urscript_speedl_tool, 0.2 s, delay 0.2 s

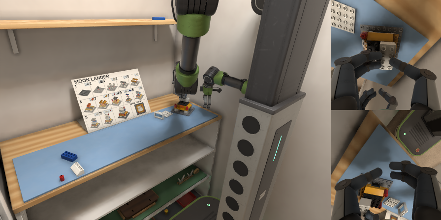R 267 552 1194, 0 100 0, -3 0 -100, 14, tips 0 -16 129, 12 15 130, -12 15 130. L 140 530 1278, -1 100 0, 44 0 90, 14, tips 0 16 130, 12 -16 131, -12 -16 131. Base. Camera 626, 1 44 90, 100 -3 0

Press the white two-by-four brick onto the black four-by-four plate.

speedl(in_tool([0.000, 0.000, 0.000, 0.00, 0.00, 0.00]), a=5) # right
rq_move(228) # right
set_thumb([0.000, 0.000, 0.000]) # right
set_index([0.000, 0.000, 0.000]) # right
set_middle([0.000, 0.000, 0.000]) # right
speedl(in_tool([-0.002, -0.003, -0.001, 0.00, 0.00, 0.00]), a=5) # left
rq_move(255) # left
set_thumb([0.000, 0.000, 0.000]) # left
set_index([0.000, 0.000, 0.000]) # left
set_middle([0.000, 0.000, 0.000]) # left
set_base([0.000, 0.000, 0.00])
